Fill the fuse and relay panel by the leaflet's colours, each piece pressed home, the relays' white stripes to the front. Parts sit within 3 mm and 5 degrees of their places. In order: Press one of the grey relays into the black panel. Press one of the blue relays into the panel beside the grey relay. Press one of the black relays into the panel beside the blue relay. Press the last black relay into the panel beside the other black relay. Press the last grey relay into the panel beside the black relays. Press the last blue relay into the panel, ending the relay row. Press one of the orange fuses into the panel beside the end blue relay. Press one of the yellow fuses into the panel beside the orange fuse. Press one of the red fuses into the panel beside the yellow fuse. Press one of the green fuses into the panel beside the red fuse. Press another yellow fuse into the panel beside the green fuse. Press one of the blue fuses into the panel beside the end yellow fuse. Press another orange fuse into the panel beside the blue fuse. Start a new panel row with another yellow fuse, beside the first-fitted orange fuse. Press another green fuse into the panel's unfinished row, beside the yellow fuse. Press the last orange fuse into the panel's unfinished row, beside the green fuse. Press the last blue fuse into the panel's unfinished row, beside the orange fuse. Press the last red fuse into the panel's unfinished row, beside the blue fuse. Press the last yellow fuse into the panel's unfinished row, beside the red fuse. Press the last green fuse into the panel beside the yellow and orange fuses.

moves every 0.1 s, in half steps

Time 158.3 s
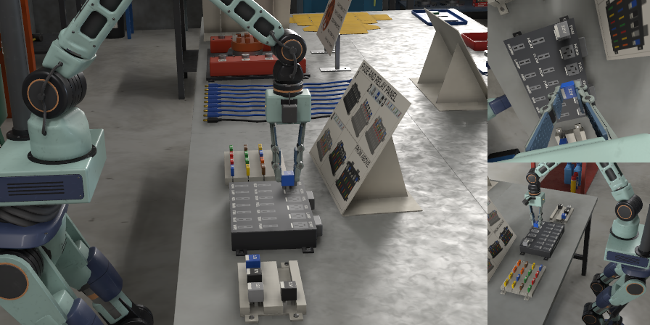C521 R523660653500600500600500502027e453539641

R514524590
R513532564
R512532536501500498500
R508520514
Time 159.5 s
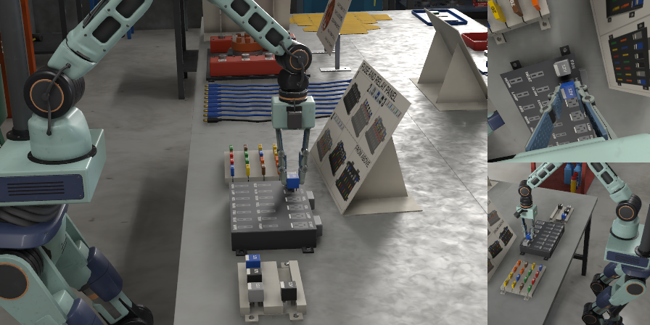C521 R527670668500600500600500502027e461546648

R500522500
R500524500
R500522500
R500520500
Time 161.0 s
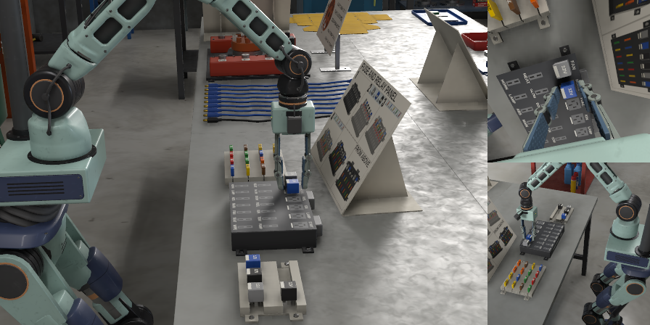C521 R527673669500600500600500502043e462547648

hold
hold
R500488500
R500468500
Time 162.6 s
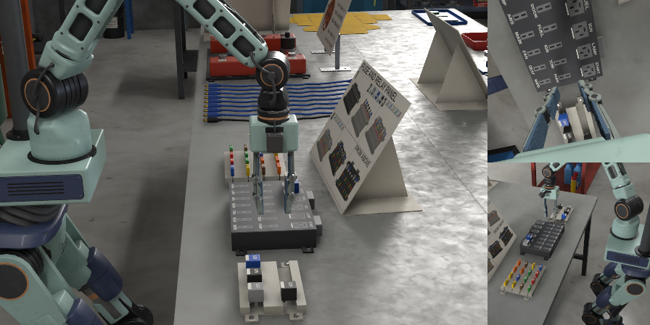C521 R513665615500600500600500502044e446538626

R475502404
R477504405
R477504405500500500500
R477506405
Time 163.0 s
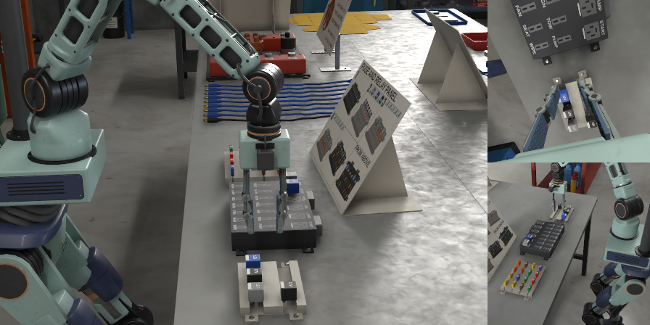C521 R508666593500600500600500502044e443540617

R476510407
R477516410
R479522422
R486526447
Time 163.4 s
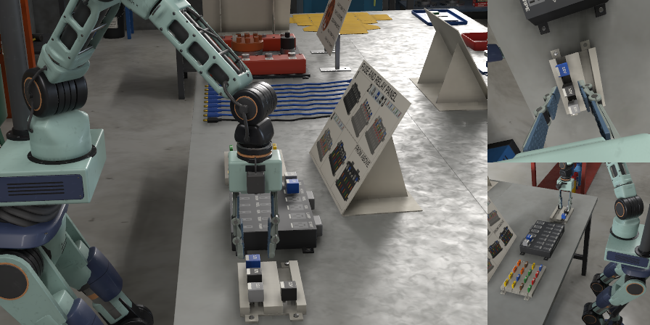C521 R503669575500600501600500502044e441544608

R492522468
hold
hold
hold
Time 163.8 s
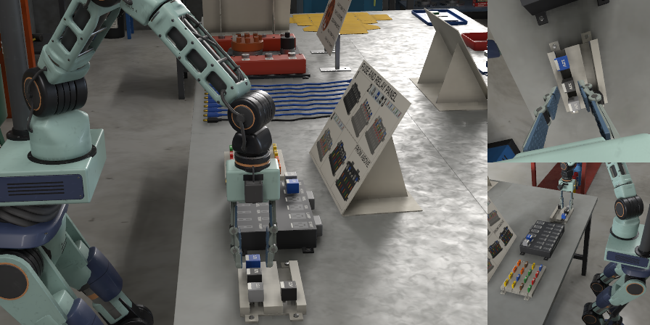C521 R502672573500600500600500502044e442546605

hold
R501518498
R501534498
R503536499
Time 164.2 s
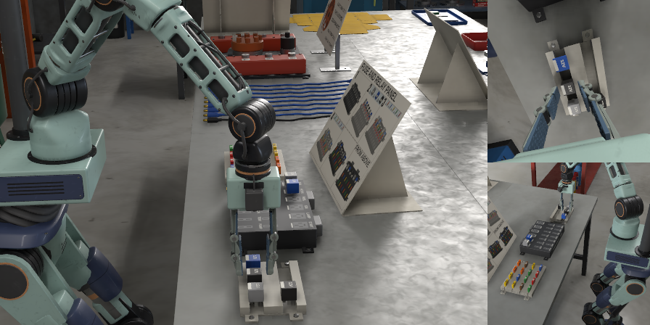C521 R502676572500600500600500502044e443548604

R502528501500500500472
R499516502
R500506500500502500500
R500498500
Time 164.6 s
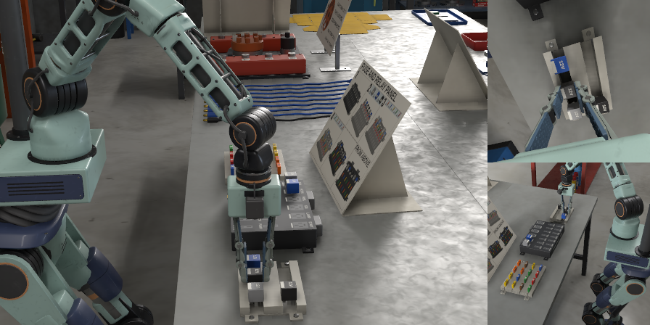C521 R502679572500600500600500501027e445550603

hold
hold
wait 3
R500478500
R500454500
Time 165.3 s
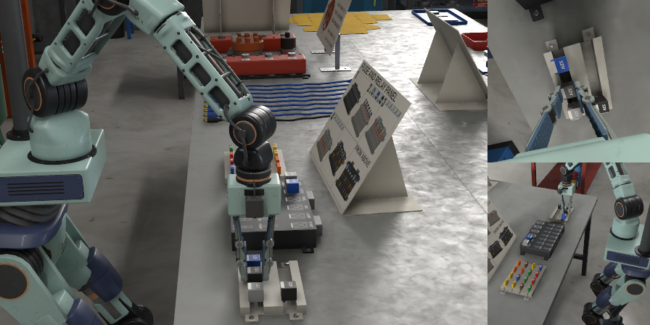C521 R502677572500600500600500501027e444549604

R501432503
R501422510
R508430534
R515450563
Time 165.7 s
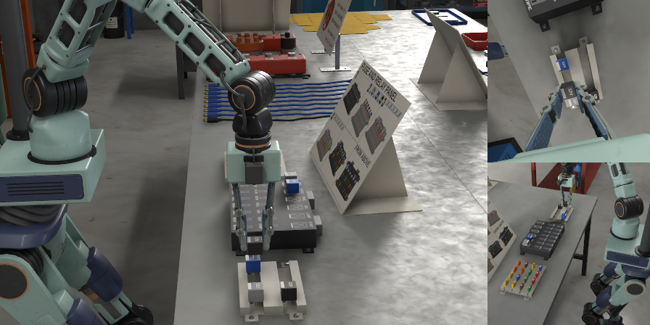C521 R503662576500600500600500501027e439542610

R524476584
R525494591
R527502592
R526502594
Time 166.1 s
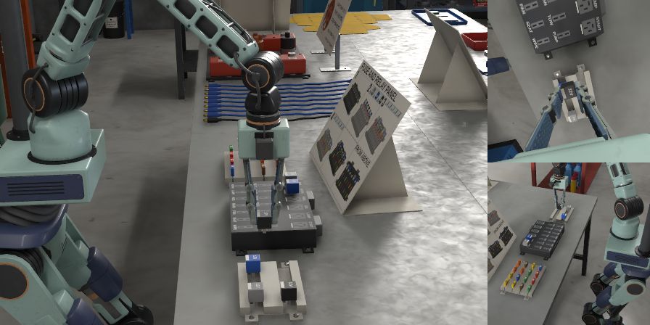C521 R509659595500600500600500501027e441538619

R525504596
R525504596
R525502596
R526502594500498500500
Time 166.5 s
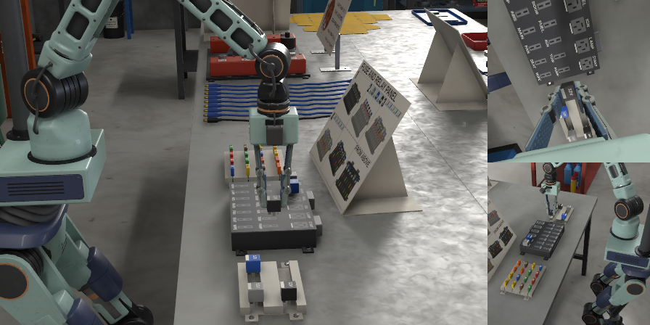C521 R514660614500600500600500501027e444537627

R526502594
R528502595
R527502592
R525504591
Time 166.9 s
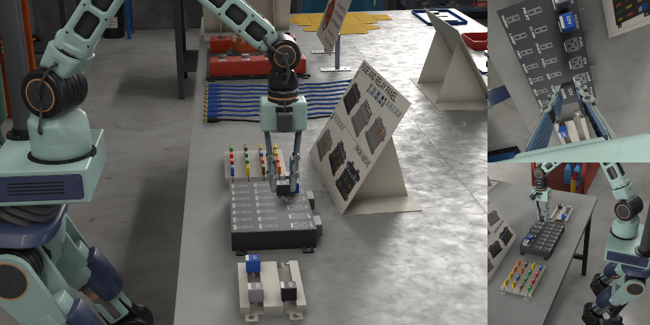C521 R520660637500600500600500502027e449538634

R526514590
R528524582
R523532558
R517532532
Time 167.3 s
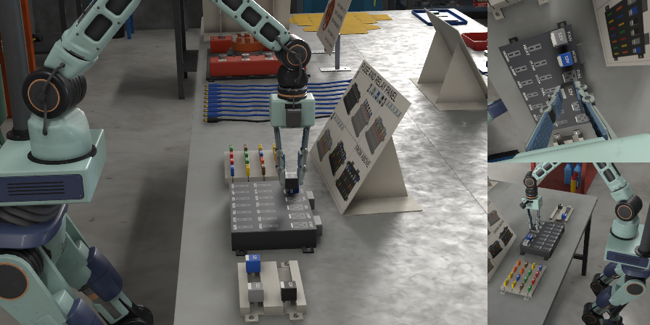C521 R526665655499600500600501502027e457542641

R508520514
R503506504501500498500
hold
hold
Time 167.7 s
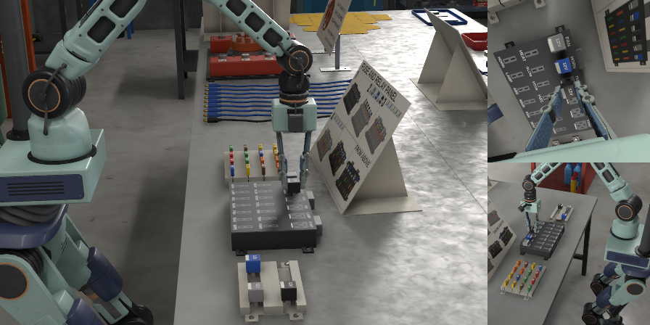C521 R527667656500600500600500502027e458544642

R502508501
R503514504
R503518504
R502520501
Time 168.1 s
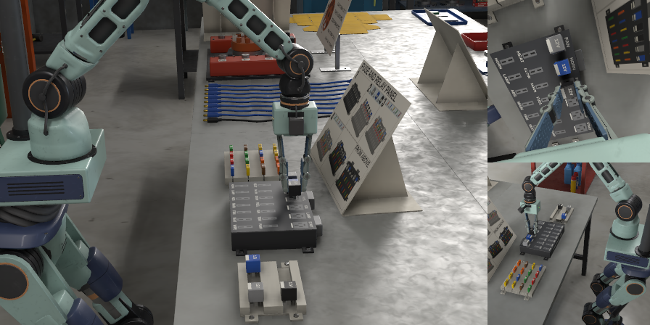C521 R527669657500600500600500502027e460545642

R500524500
R501524498
R501522498
hold
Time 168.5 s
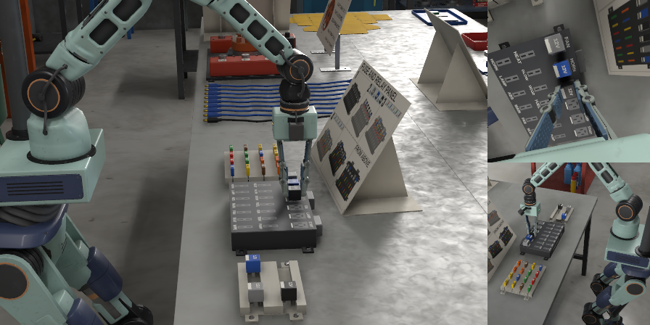C521 R527672657500600500600500502027e461547642

R501508498
R501498498
R501496498
hold
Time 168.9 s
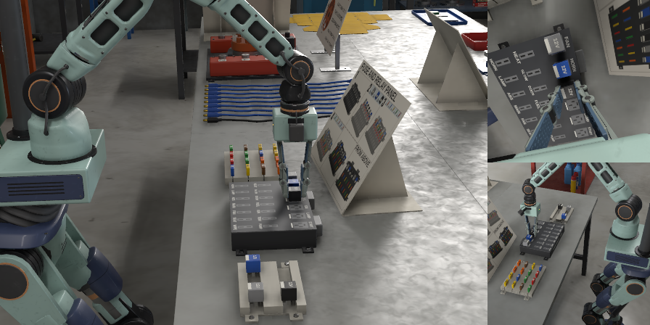C521 R527673657500600500600500502027e461547642

hold
R500500500
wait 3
R500500500500500500517
hold
hold
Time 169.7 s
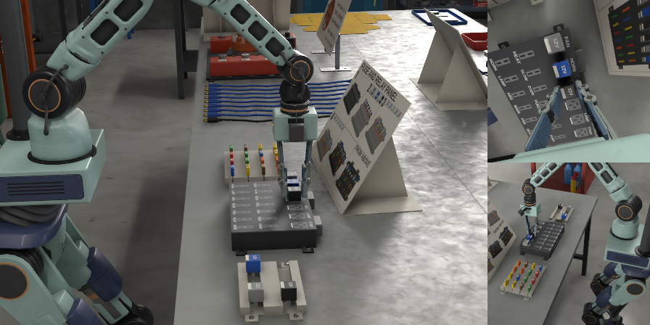C521 R527673657500600500600500502037e461547642

hold
R500492500
R498470499
R499454486
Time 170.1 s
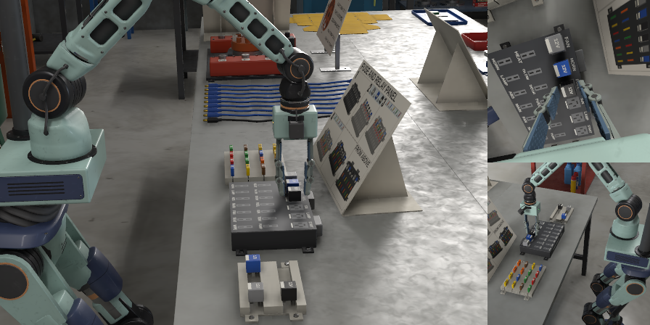C521 R527670657500600500600500502044e460545642

R496456457
R493470430
R491488413
R491500404
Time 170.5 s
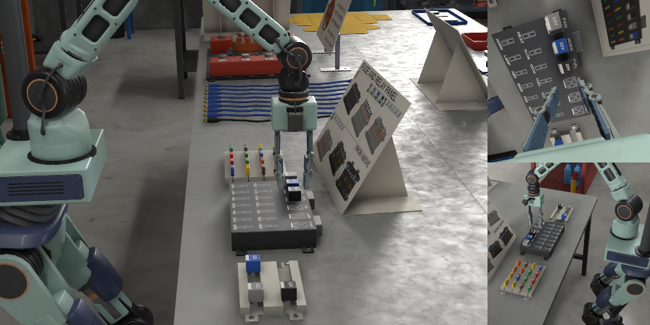C521 R526663643500600500600500502044e455542636

R491504401
R491504401
R490502403
R491502404
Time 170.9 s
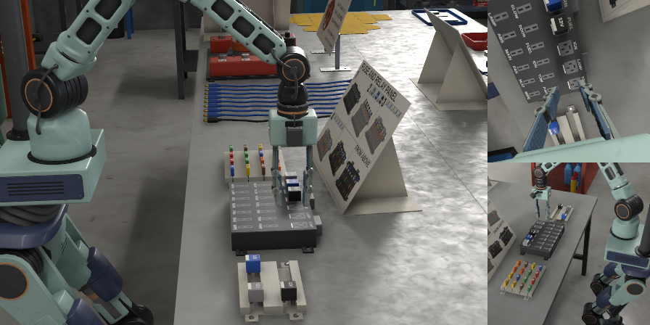C521 R524664622500600501600500502044e452543626

R491504404
R491504404
R491504404
R491502401
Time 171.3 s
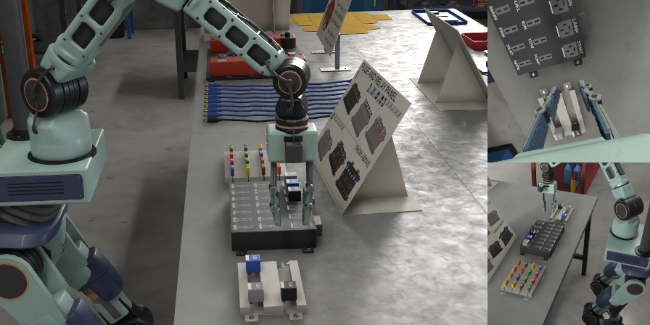C521 R522665600500600500600500502044e451546617

R491504404
R491504404
R490506403500502500500
R491508404
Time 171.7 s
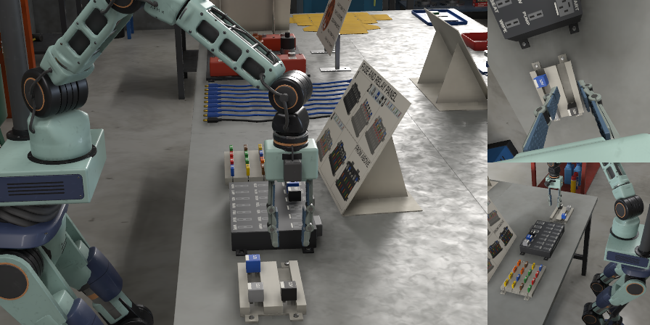C521 R519666579500600501600500501044e449551607

R492514407
R493522418
R494526440
R495522463
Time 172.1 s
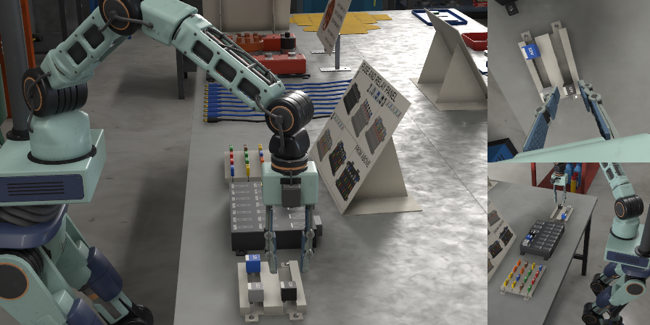C521 R518670561500600501600500501044e450559599

R499512486
hold
hold
R500500500
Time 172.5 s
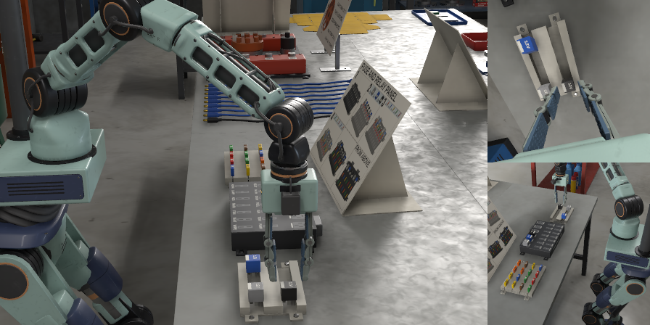C521 R517671559500600500600500501044e450560598

R500506500
R500522500
R502536501
R503536499
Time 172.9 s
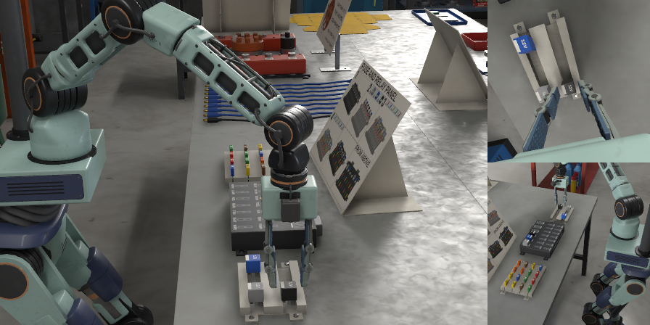C521 R517676559500600500600500501044e451562597

R500524500498500499472
hold
R500502500
hold
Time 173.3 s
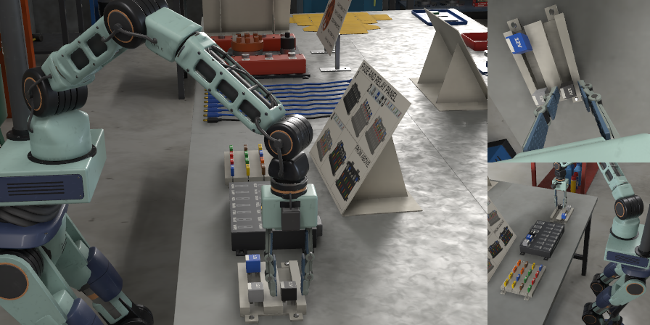C521 R517679559500600500600500501043e452563597

hold
hold
hold
hold
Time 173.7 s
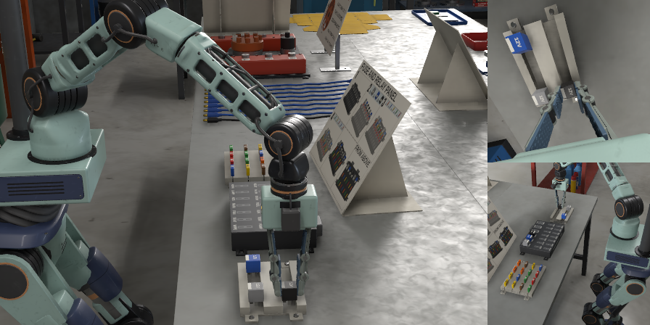C521 R517679559500600500600500501027e452563597

hold
R500476500
R500452500
R501432503
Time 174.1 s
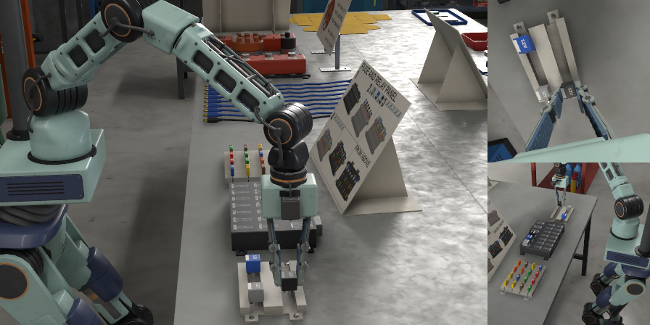C521 R517672559501600499600499501027e451561598

R501424510
R503430536
R505448565
R508476584
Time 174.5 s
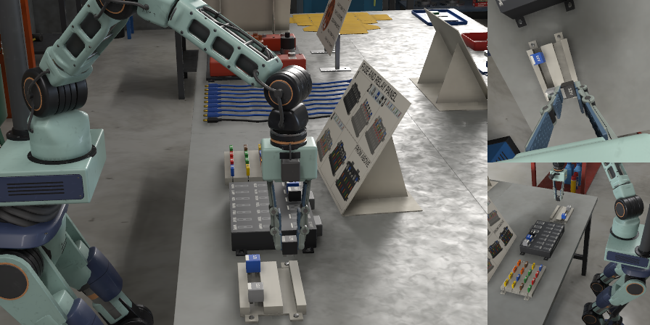C521 R519659569501600499600499501027e447552604

R508494593
R507502595
R508502598
R508502598
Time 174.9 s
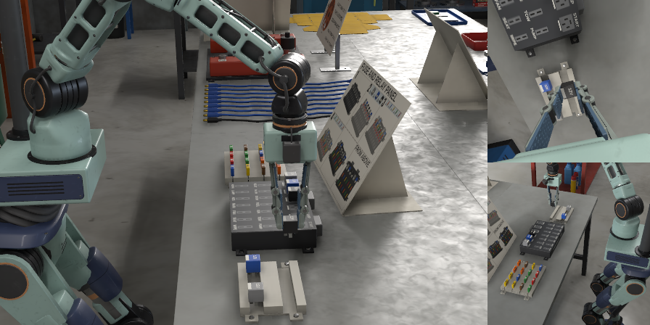C521 R520659590501600499600499501027e448545613

R508502598
R507502595
R510502594
R509502596
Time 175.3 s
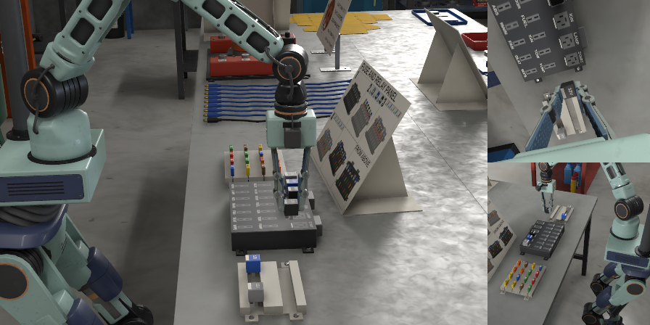C521 R522660611500600500600500501027e449542622

R508502598
R509504596
R510506594502498501500
R511514593
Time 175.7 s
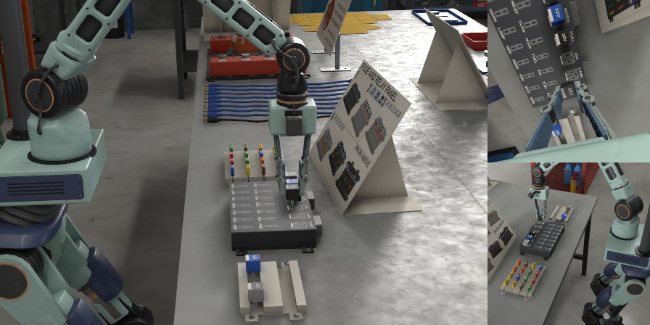C521 R524661633500600500600500502027e451541631

R512522582
R513532560
R511532534
R507520513
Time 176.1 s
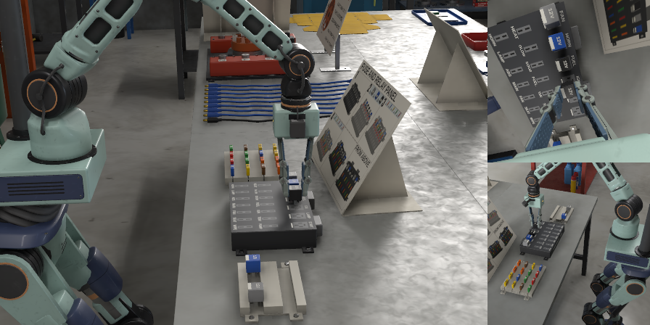C521 R527667644500600500600500502027e457544636

hold
hold
hold
hold
R505508503
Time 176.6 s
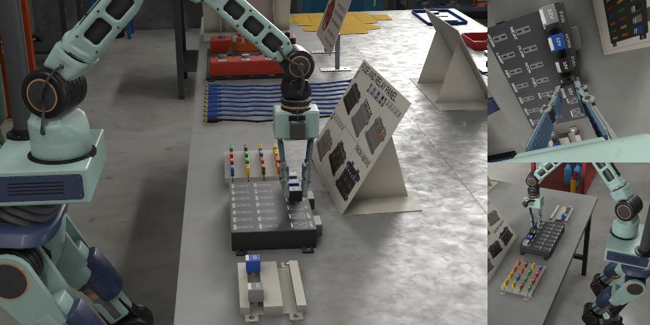C521 R527668644500600501600500502027e457544636

R506516506
R504520505
R502520501498500499500
R500522500
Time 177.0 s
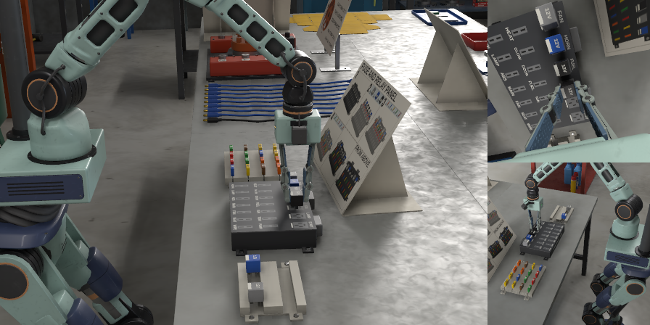C521 R528671645500600500600500502027e460546636

R503524499
R503524499
hold
R503508499
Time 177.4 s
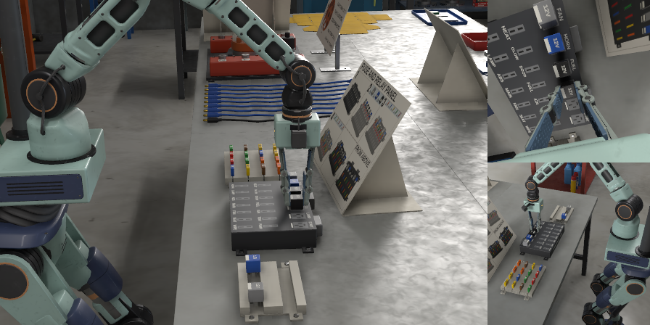C521 R528673645500600500600500502027e461547636

R503500499
R503498499
hold
hold
R503498499500500500517
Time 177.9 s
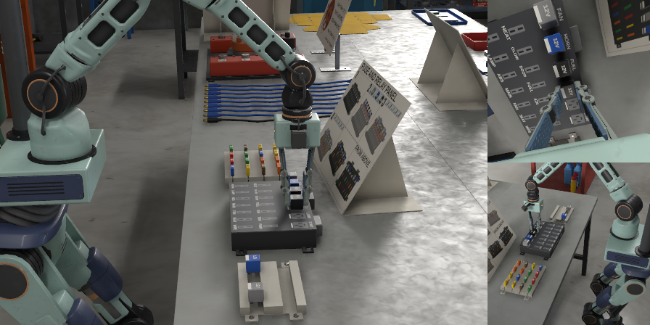C521 R528673645500600500600500502027e460547636

hold
hold
hold
hold
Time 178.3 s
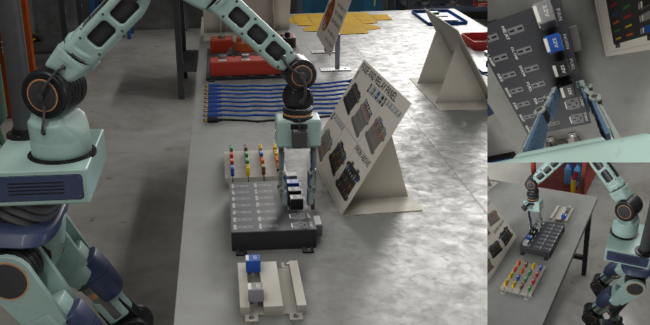C521 R528673645500600500600500502044e460547636

hold
R500490500
R500468500
R495456484
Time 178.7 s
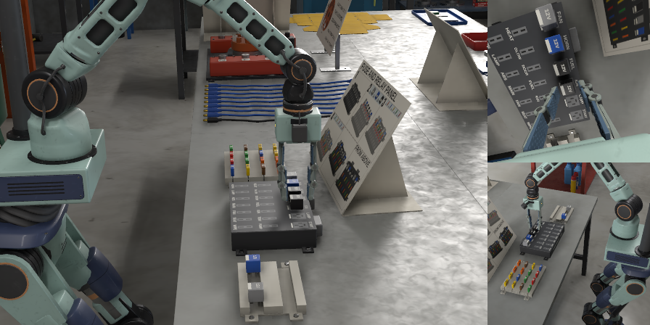C521 R528668645500600500600500502044e459545636

R487460454
R479474427
R472490409
R472500402
